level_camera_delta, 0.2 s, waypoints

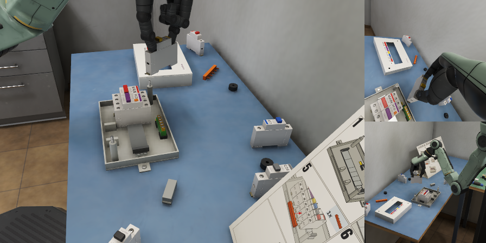R -33 248 608, 1 100 1, 68 -1 73, 24, tips 19 26 149, 20 84 150, 8 54 77, -13 50 68. Base. Camera 451, 2 61 79, 100 -3 0

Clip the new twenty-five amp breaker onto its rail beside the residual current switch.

R449527439499555500485t502520496i503481495m500500500r500502499 B500500500
